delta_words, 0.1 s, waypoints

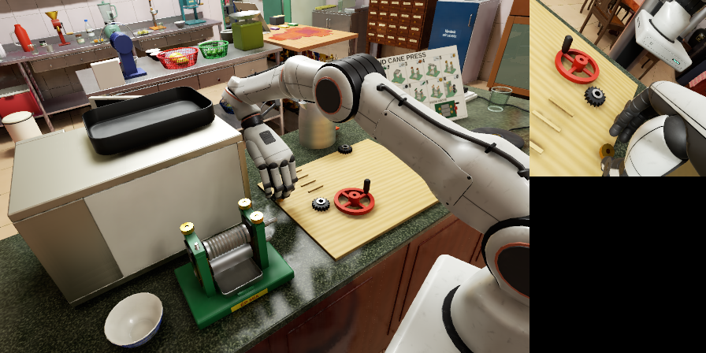R -5 564 773, 0 100 0, 56 0 -83, 35, tips 21 38 177, 30 94 178, 6 95 178, -18 96 173, -40 98 155. Base. Camera 626, -5 56 83, 100 9 0

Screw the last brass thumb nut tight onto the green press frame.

R down 22 near 1 tipaway 0 close 1t500500500r500500500l500500500 B500500500
